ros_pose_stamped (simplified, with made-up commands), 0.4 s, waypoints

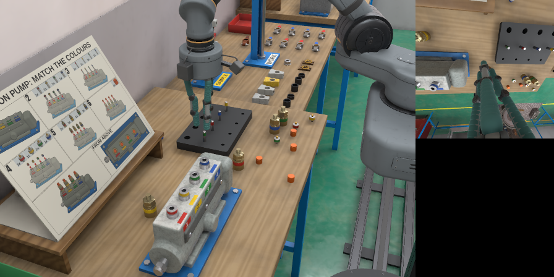R 538 42 911, 0 0 -100, 69 -72 0, 21. Base. Camera 182 950 1512, 30 -78 -56, -94 -34 -3
pose: {position: {x: 0.5379, y: 0.0417, z: 0.9111}, orientation: {x: -0.929, y: -0.371, z: -0.001, w: 0.002}}
gripper: {position: 0.0210}
base: {forward: 0.0000, left: 0.0000, turn_left: 0.000}

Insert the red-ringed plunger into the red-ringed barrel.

pose: {position: {x: 0.5692, y: -0.1086, z: 0.8526}, orientation: {x: -0.929, y: -0.370, z: -0.001, w: 0.000}}
